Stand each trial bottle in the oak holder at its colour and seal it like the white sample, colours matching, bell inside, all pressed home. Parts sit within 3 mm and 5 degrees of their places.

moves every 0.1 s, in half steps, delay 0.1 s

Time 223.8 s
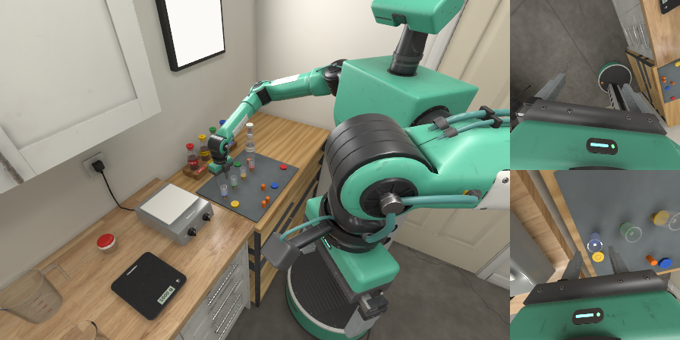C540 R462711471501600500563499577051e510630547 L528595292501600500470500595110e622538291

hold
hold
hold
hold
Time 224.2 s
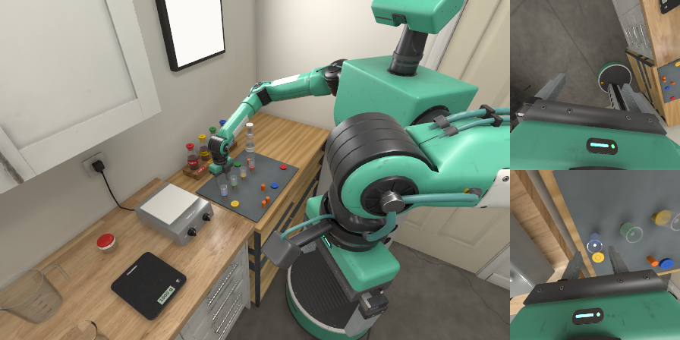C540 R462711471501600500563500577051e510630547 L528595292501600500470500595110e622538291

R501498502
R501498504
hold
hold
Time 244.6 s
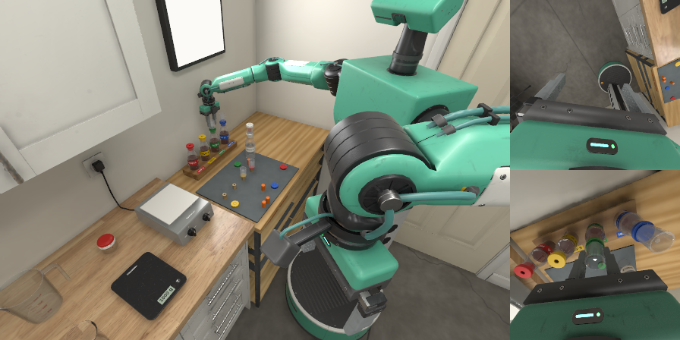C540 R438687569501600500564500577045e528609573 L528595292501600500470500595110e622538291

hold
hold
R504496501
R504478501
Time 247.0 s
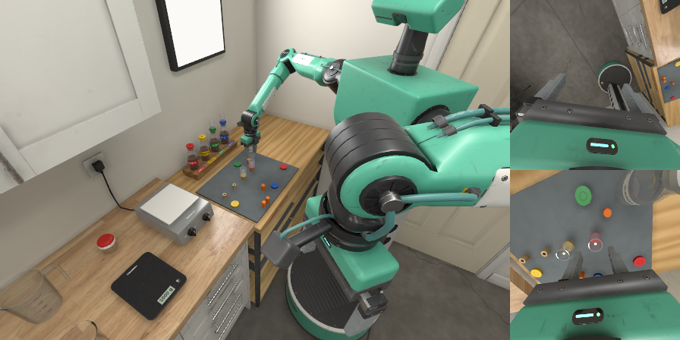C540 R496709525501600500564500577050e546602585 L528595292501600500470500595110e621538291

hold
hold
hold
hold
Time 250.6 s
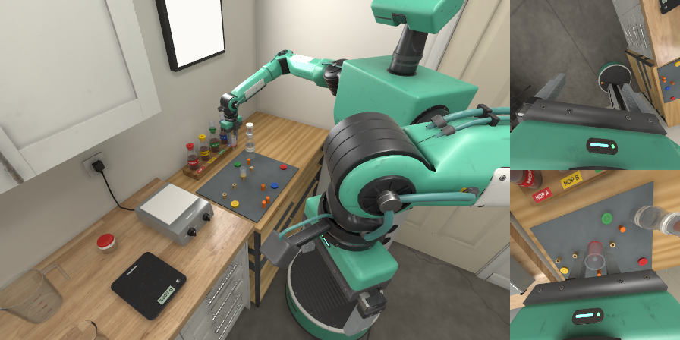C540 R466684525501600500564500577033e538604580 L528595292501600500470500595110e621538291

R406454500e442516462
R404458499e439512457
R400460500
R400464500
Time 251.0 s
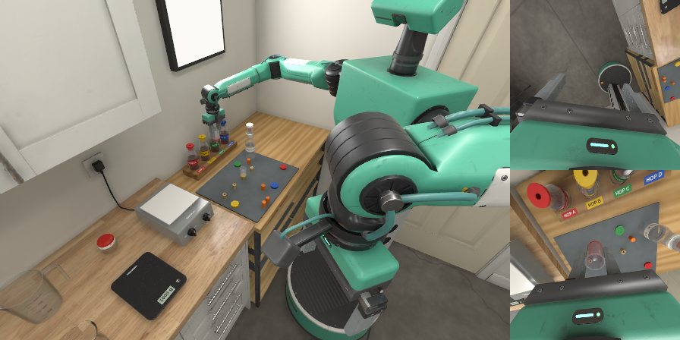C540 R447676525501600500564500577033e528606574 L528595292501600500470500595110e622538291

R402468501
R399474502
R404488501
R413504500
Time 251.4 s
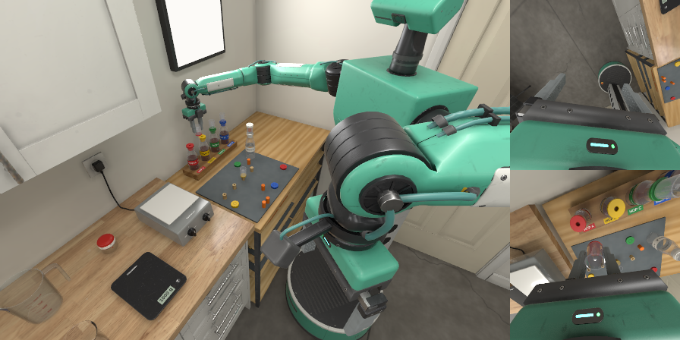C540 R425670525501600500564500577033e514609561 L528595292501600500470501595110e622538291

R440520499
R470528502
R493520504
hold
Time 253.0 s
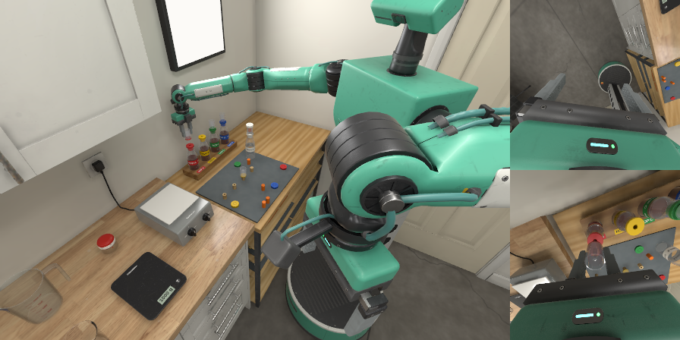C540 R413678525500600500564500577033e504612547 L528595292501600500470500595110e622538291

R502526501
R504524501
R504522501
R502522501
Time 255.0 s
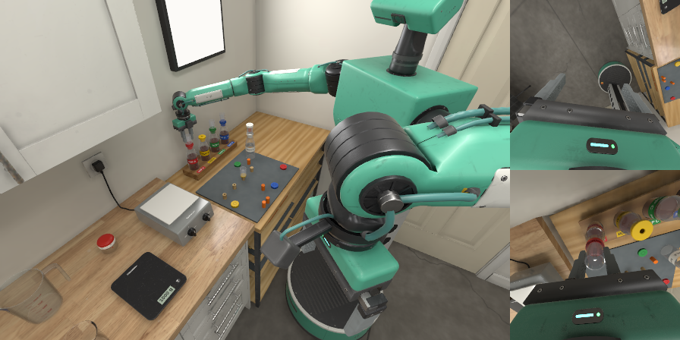C540 R413685525500600500564500577033e504615545 L528595292501600500470500595110e622538291

R504508499
R504500499
R504496499
hold
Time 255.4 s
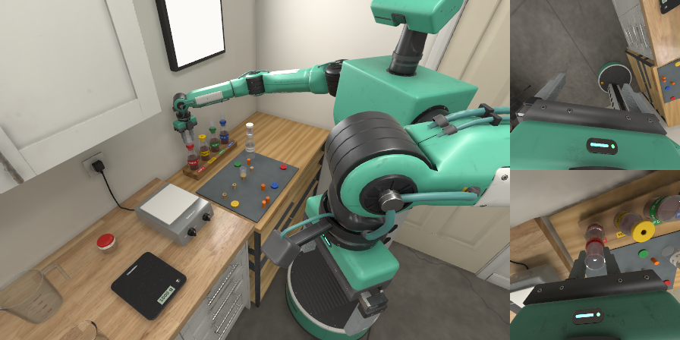C540 R413687525500600500564500577033e504616545 L528595292501600500470500595110e622538291

hold
R502498499500500500517
hold
hold
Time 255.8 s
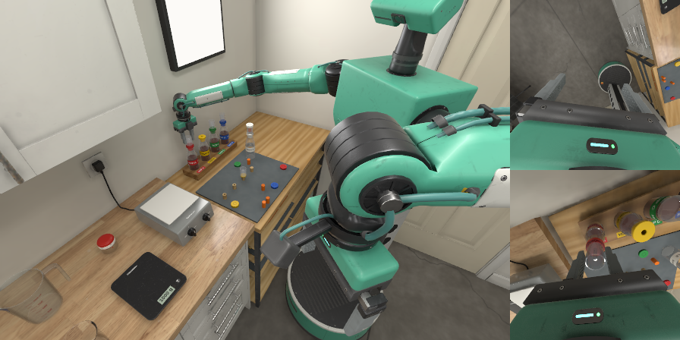C540 R413687525500600500564500577049e504616545 L528595292501600500470500595110e622538291

hold
R504488501
R504468501
R511446499
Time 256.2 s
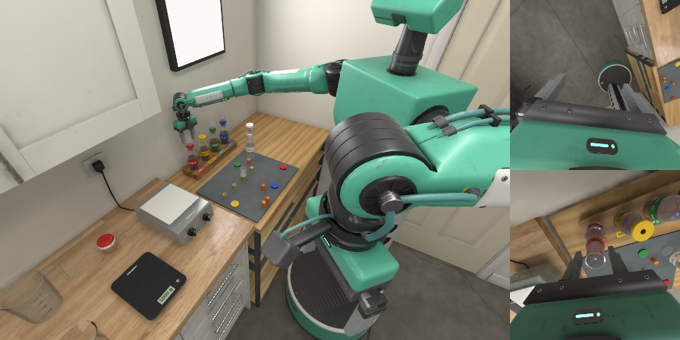C540 R413685525500600500564500577050e504616545 L528595292501600500470500595110e622538291

R526430495
R552440486
R581474480
R598506476
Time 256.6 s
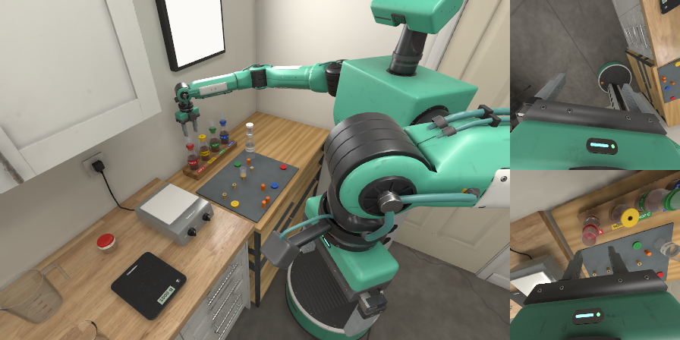C540 R421673523499600500564500577050e508611553 L528595292501600500470500595110e622538291

R601522475
R599532475
R597538474499500498500
R597542476
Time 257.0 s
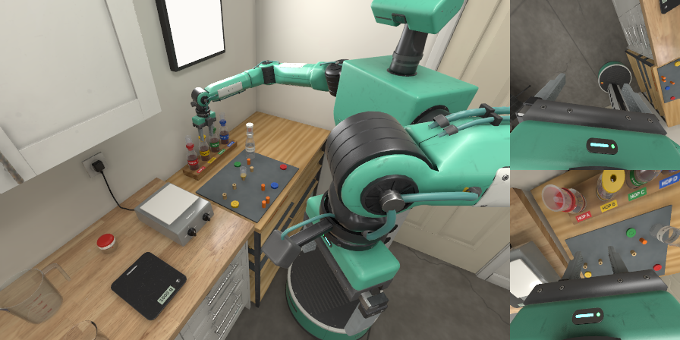C540 R442679518499600500564500577050e520611566 L528595292501600500470500595110e622538291

R594544477
R594548477
R593550475
R586552477
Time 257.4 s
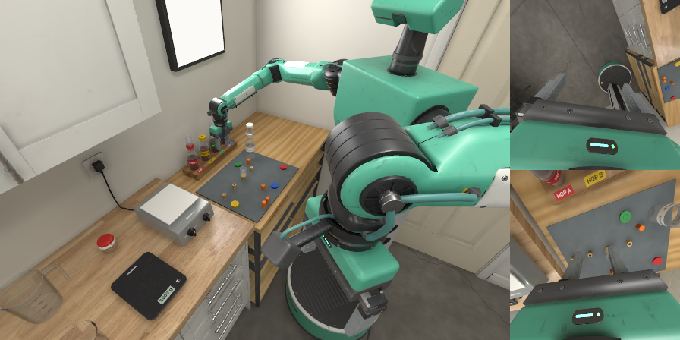C540 R462689513500600500564500577050e529610573 L528595292501600500470500595110e622538291

R586558477
R576564480
R567568484498500499500e506510502
R549562487
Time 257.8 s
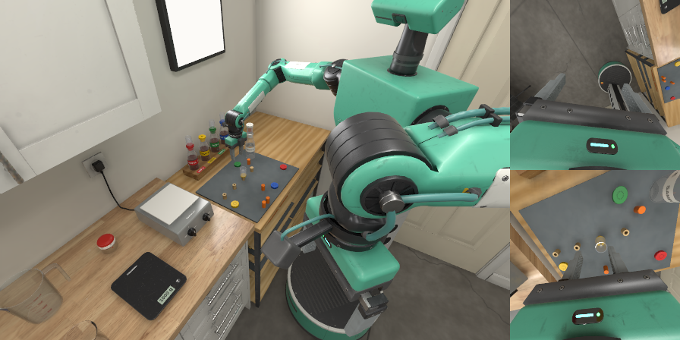C540 R479702508500600500564500577050e533612576 L528595292501600500470500595110e622538291

R527548493
R513530498
R506512500
hold
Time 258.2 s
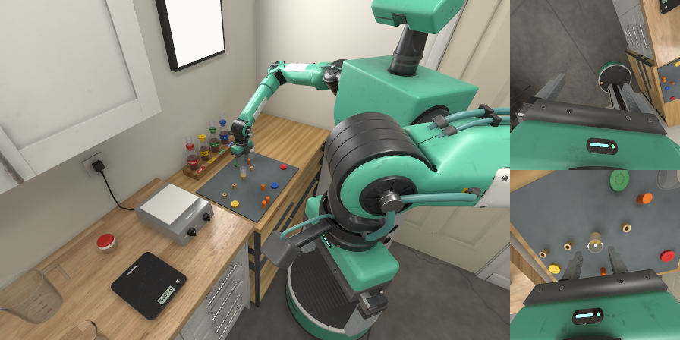C540 R485711507501600499564500577050e533614575 L528595292501600500470500595110e622538291

R502498501
hold
R502508501
R500524500500498500500
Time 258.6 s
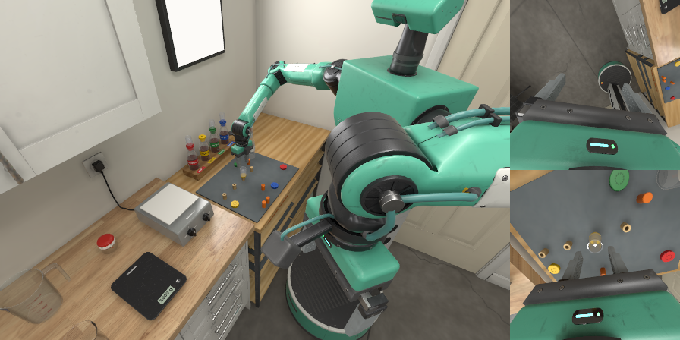C540 R485712507501600499564500577050e533615575 L528595292501600500470500595110e622538291

R502540501
R501550502
R502546501
R502534501502500501500
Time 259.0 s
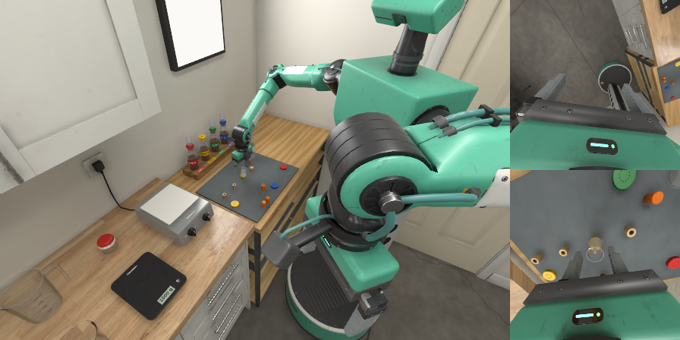C540 R484722507501600499563500577050e531619573 L528595292501600500470500595110e622538291

R502522501
R502508501500500500500
R502500501
hold
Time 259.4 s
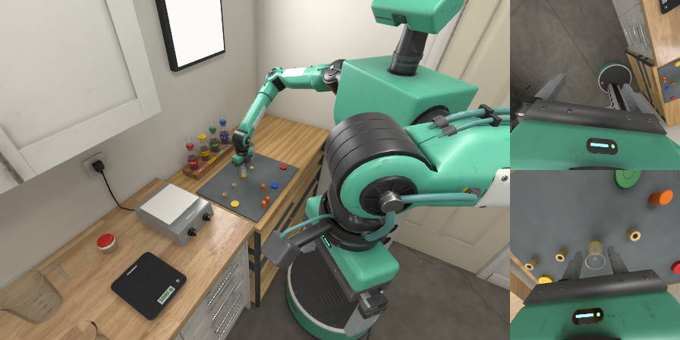C540 R485725507501600500563499578050e531621572 L528595292501600500470500595110e622538291

hold
hold
R502498501500500500460
R502498501500500500460
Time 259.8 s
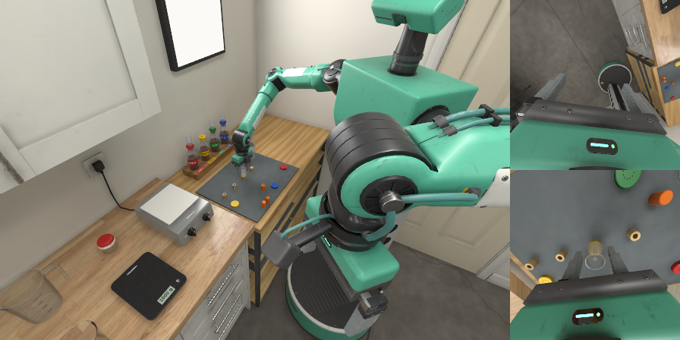C540 R485725507501600500563500578048e531621572 L528595292501600500470500595110e622538291

R502498501500500500463
hold
R502494501
R502476501
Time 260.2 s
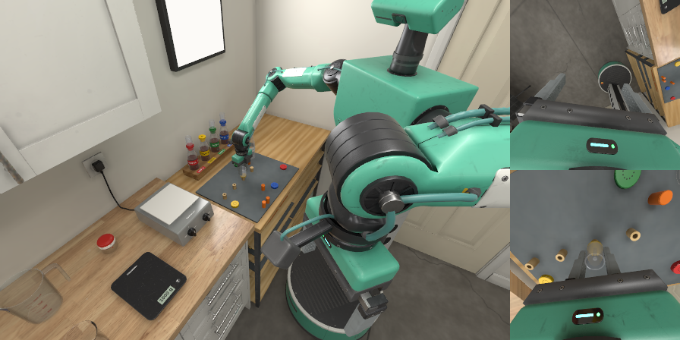C540 R485725507501600500563499578033e531621572 L528595292501600500470500595110e622538291

R502452501
R502424501
R499404502
R484398512
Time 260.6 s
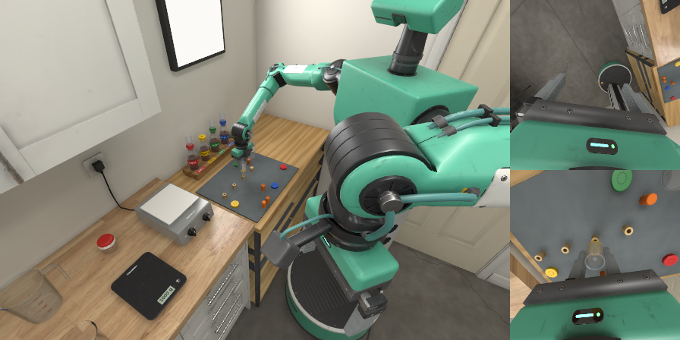C540 R484713507501600500563500578033e532617574 L528595292501600500470500595110e622538291

R463406527
R447418539500500500500
R435426546
R429434550
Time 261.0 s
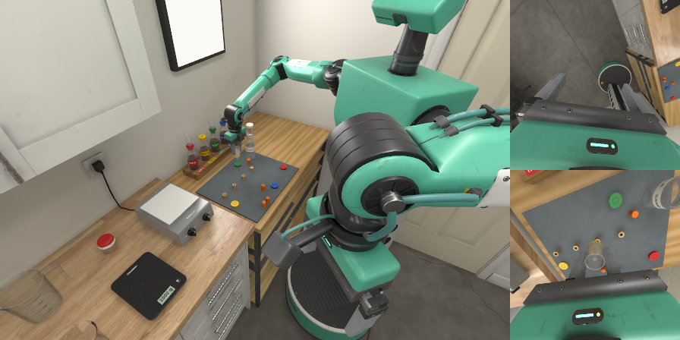C540 R475693513501600500563500578033e535609578 L528595292501600500470500595110e622538291

R426440554
R426446554
R424448553
R419450556e470496481
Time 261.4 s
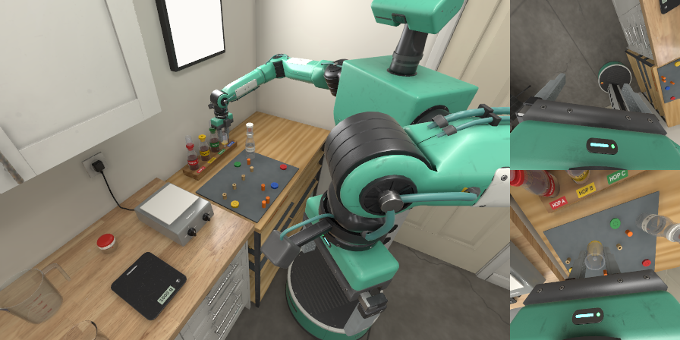C540 R458681525501600499563500578033e534606578 L528595292501600500470500595110e622538291

R419454558
R419458558
R419468558
R419482558
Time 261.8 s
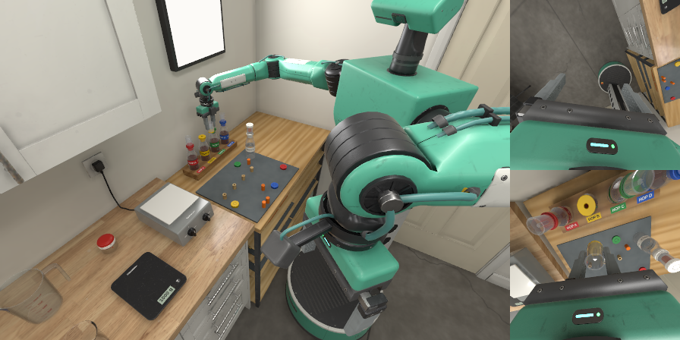C540 R440672537501600499563500578033e527606573 L528595292501600500470500595110e622538291

R426498554
R450516536
R476528518
R494520507
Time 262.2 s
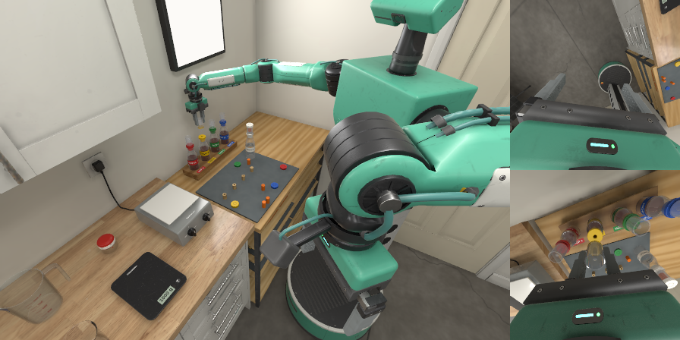C540 R425674547501600500563500578033e517609564 L527595292501600500470500595110e622538291

hold
hold
hold
R504516499
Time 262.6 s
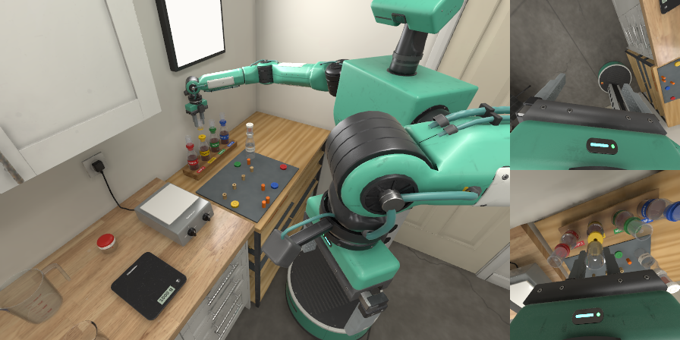C540 R425675547501600500563500578033e517609564 L528595292501600500470500595110e622538291

R504532499
R504534501
R502526501
R504522499
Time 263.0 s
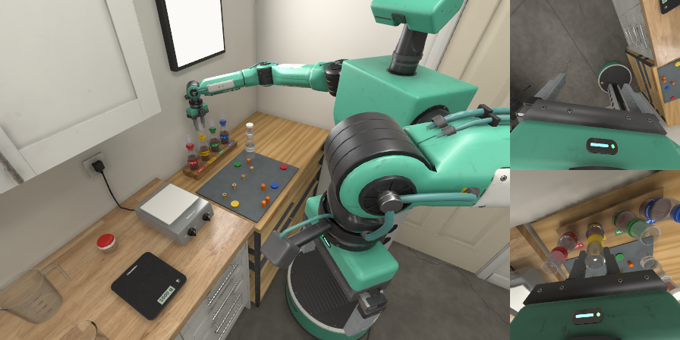C540 R425681547501600500563500578033e517612563 L528595292501600500470500595110e622538291

R504524499
R502522501
R502522499
R502522499
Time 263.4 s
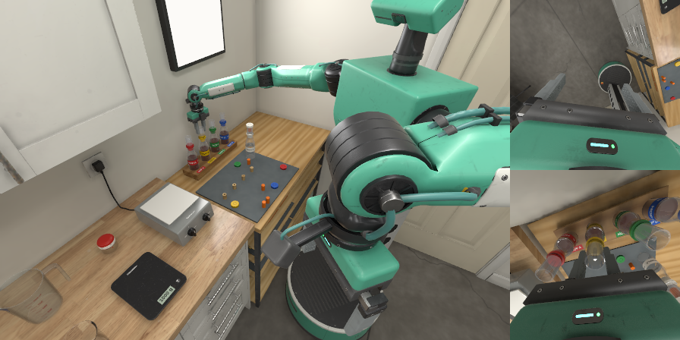C540 R426686547501600500563500578033e516613562 L528595292501600500470500595110e622538291

R502524499
R502526501
hold
R502512501
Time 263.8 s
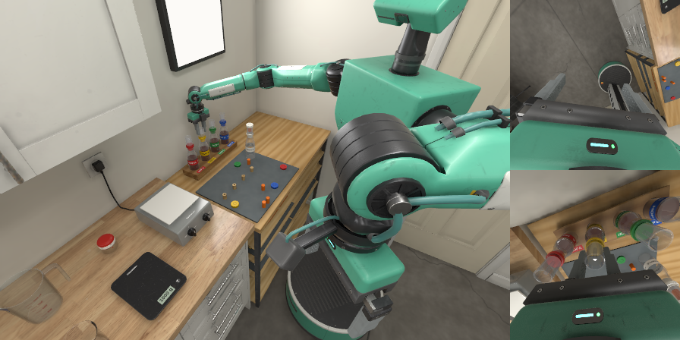C540 R426687547500600500563500577033e516614561 L529595291501600500470500595110e621538291

R502500501
R501490502
R504480501
R504478499
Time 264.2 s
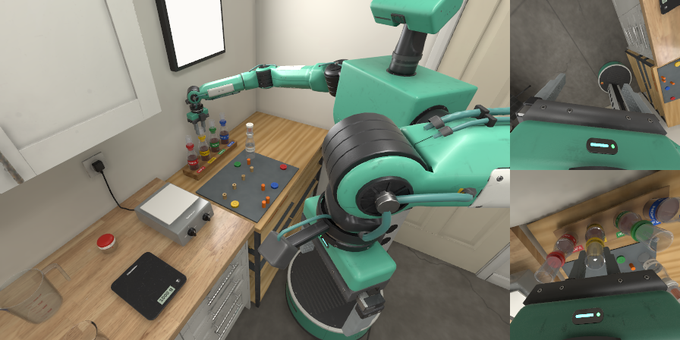C540 R425687547501600500563499578033e516614562 L527595292501600500470501595110e621538291

hold
hold
hold
hold
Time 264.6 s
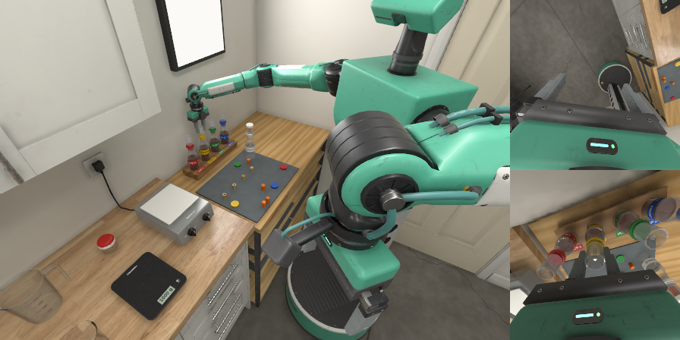C540 R426685547501600500563500578033e517613562 L528595292501600500470500595110e622538291

hold
hold
hold
R504500499
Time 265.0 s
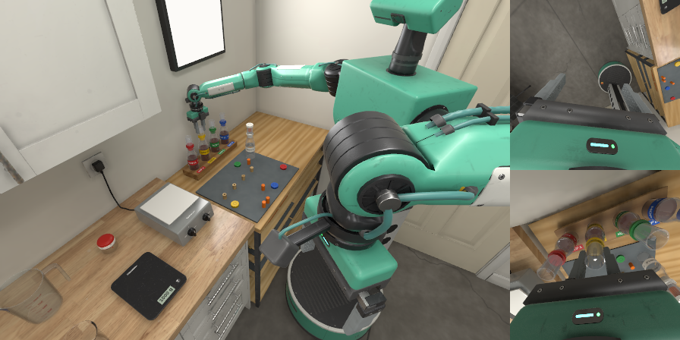C540 R425685547501600500563500578033e517613562 L528595292501600500470501595110e622538291

R505508497
R505508497
R504502499
hold
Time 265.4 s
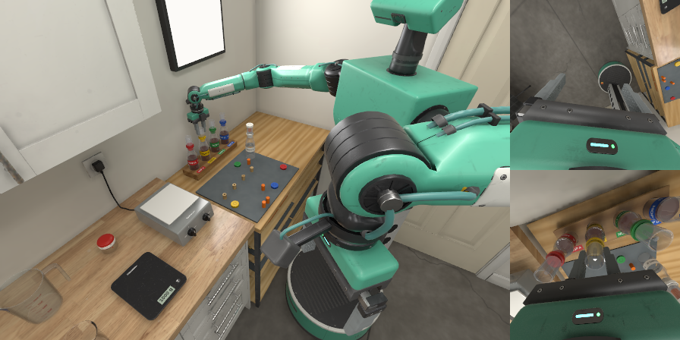C540 R426687547501600500563500578033e517614562 L528595292501600500470500595110e622538291

hold
R502498501500500500512
hold
hold
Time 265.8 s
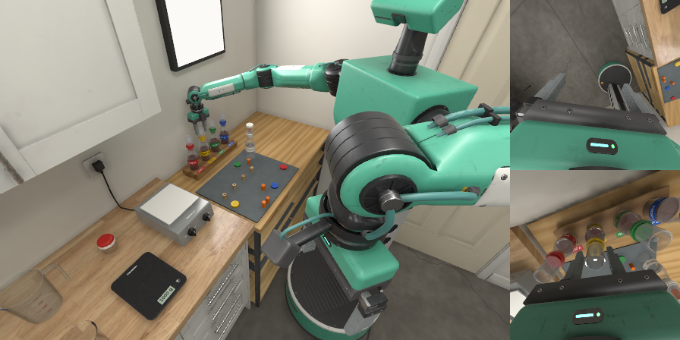C540 R426687547501600500563500578045e516614562 L528595292501600500470500595110e622538291

hold
R504486499
R504464499
R520452497502502501500
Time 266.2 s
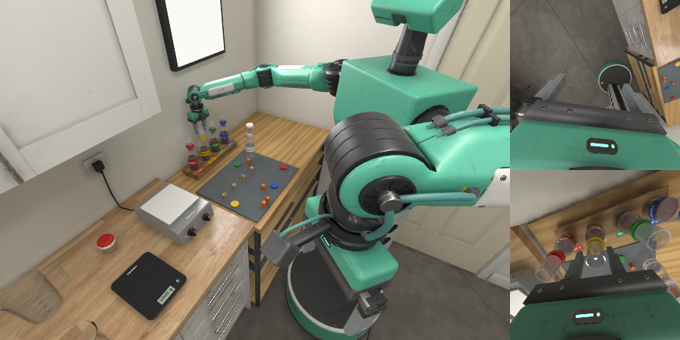C540 R426684547501600500563500578045e517613563 L528595292501600500470500595110e622538291

R545456494501506502500
R572482496503510503500
R591516495505518504500
R598540491507524506500
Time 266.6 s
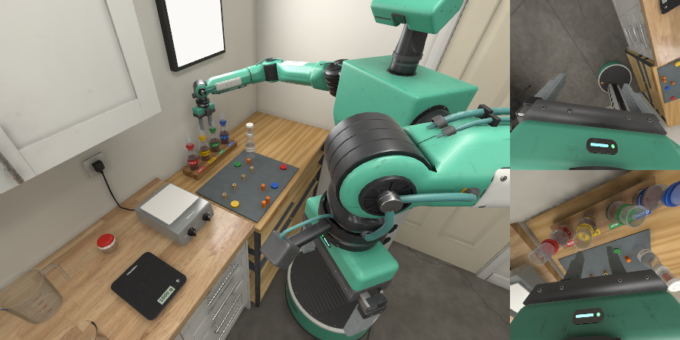C540 R437679546499600502568499574045e524609570 L528595292501600500470500595110e622538291

R598550491507526506500
R596554490509528505500
R594554492508530507500
R594558492508530507500
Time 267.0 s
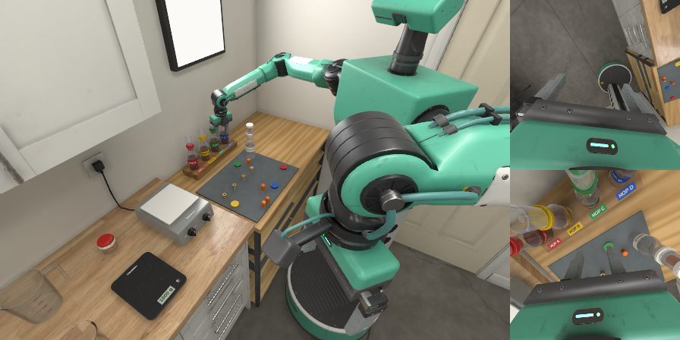C540 R460692544495599510583499556045e540604581 L528595292501600500470500595110e622538291

R592558493508528507500
R592564493507526506500
R585566493505522504500
R579570494505516504500
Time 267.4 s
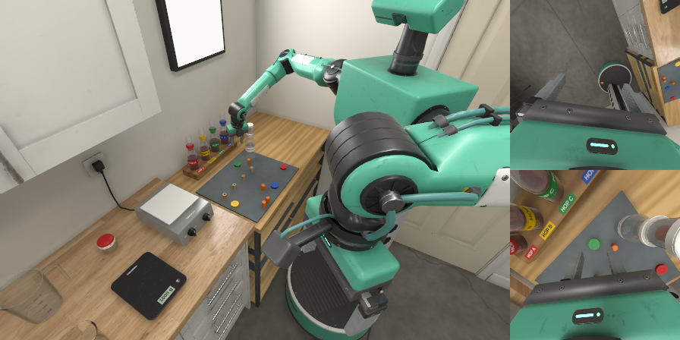C540 R480706543493598517592500539045e545603584 L528595292501600500470500595110e622538291

R569574493
R552570494500502500500
R530556498
R513534499
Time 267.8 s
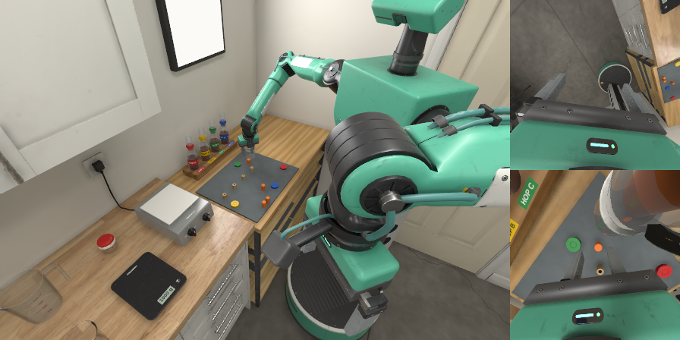C540 R490720542493598519594500535045e545606584 L528595292501600500470500595110e621538291

R506514500
hold
hold
hold
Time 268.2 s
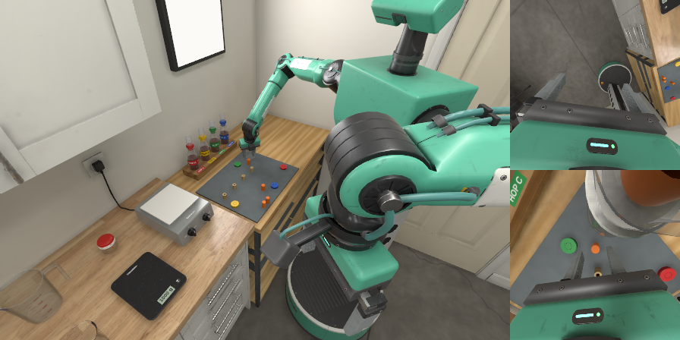C540 R491723542493598519594500535045e544608583 L528595292501600500470500595110e621538291

hold
hold
R500496500
hold
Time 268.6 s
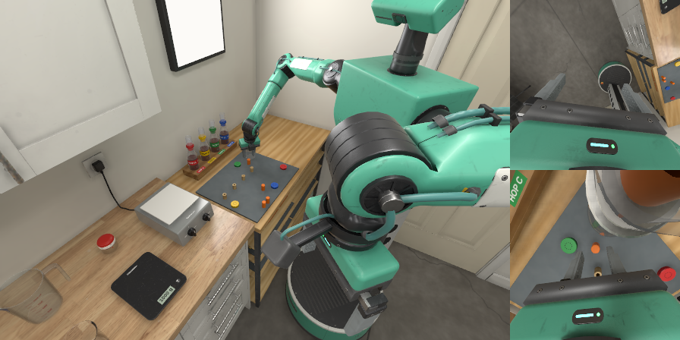C540 R491723542493598519594500535045e544608583 L528595292501600500470500595110e621538291

R502498501
hold
hold
R502516501502500501491e486508492
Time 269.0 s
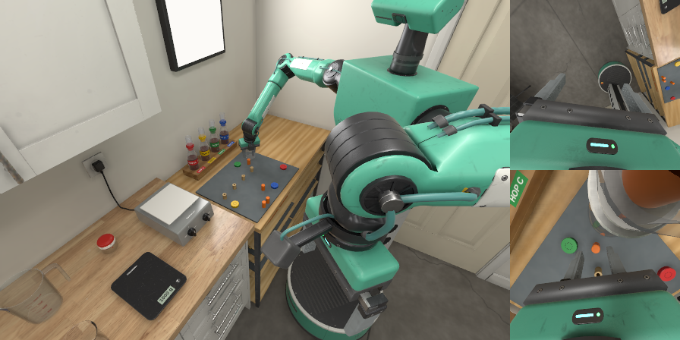C540 R491723542493598519594500535045e544608583 L528595292501600500470500595110e621538291

R502532501
R500536500
R504530501
R504516501
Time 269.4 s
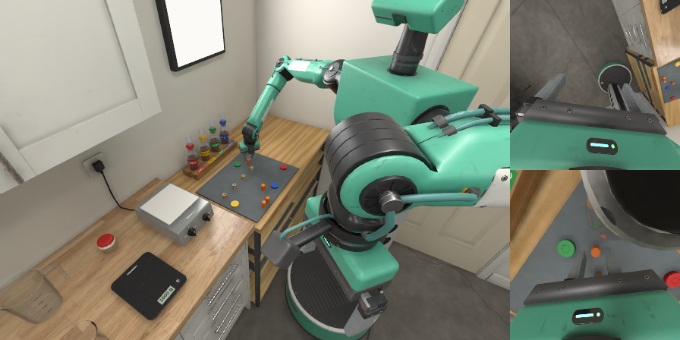C540 R491729542493598520594500535036e542611581 L528595292501600500470500595110e621538291

R504502501500500500500
hold
hold
R500498500500500500464
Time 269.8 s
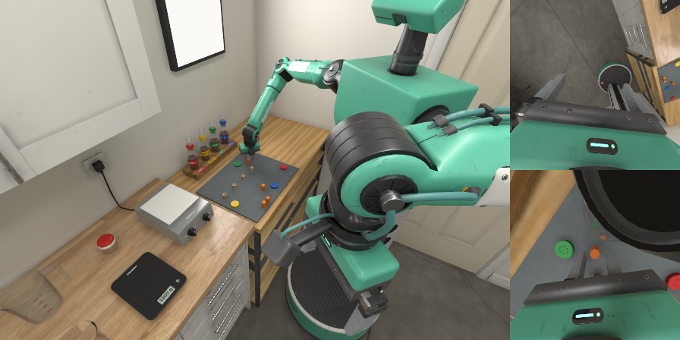C540 R491730542493598519594500535036e541612581 L528595292501600500470500595110e622538291

hold
hold
hold
R504494499
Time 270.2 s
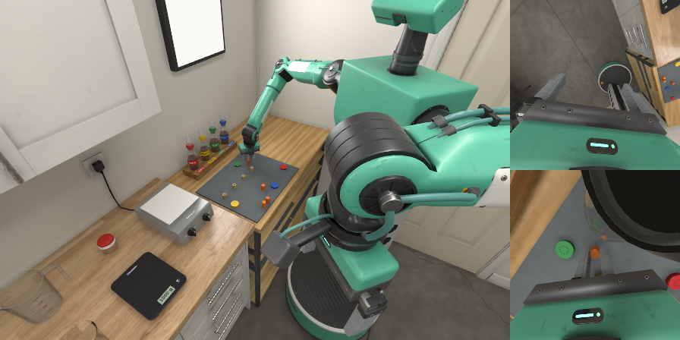C540 R491730542493598519594499535019e541612581 L528595292501600500470500595110e621538291

R502476499
R498452499
R490424499
R478406498500498500500
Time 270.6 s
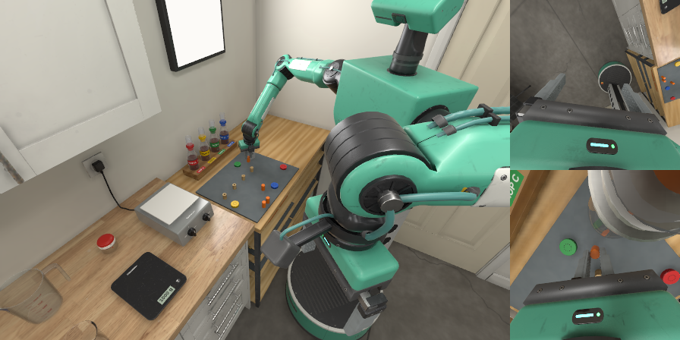C540 R490723542493598520594500535018e542609582 L528595292501600500470500595110e621538291

R464400496500492500500
R451402496500486500500
R442406500500484500500
R434412504500482500500
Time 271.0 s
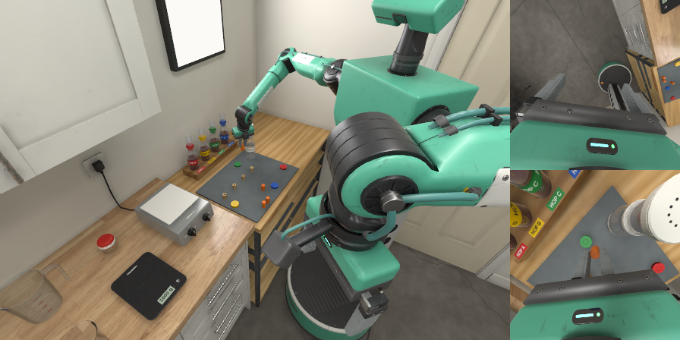C540 R481702541491598519591500542018e546601585 L528595292501600500470500595110e621538291

R430416511500478500500
R426418518500476500500
R427424529502478501500
R429426538502478501500
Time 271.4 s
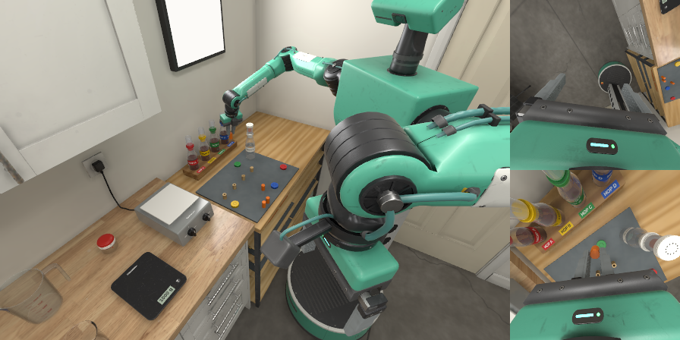C540 R465684544489598517582500557018e545600584 L528595292501600500470500595110e621538291

R436430550500476500500
R442434564500478500500
R454440580502480501500
R470450589501482502500
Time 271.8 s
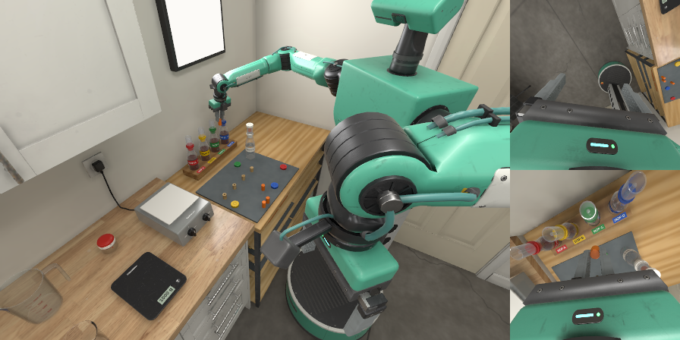C540 R450670557486598515572500570018e543599584 L528595292501600500470500595110e622538291

R486460600499484502500
R499470604500488500500
R512488601502494501500
R519504593
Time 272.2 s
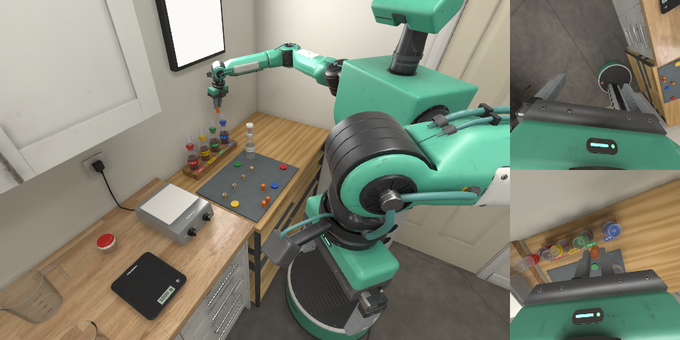C540 R448662581485598513564500577018e548595586 L528595292501600500470500595110e622538291

R518518566
R515526535
R509518513
hold
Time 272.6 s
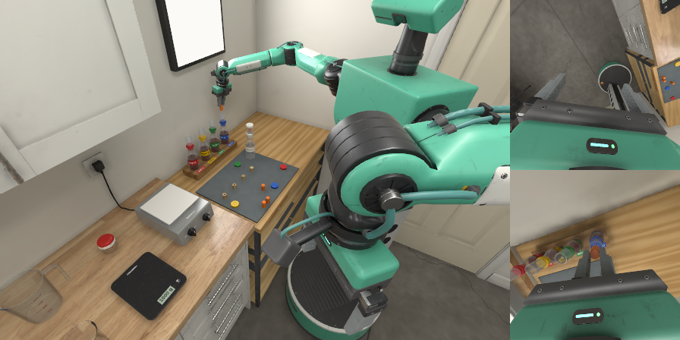C540 R450667591484598514564499577018e551594587 L528595292501600500470500595110e622538291

hold
hold
hold
hold
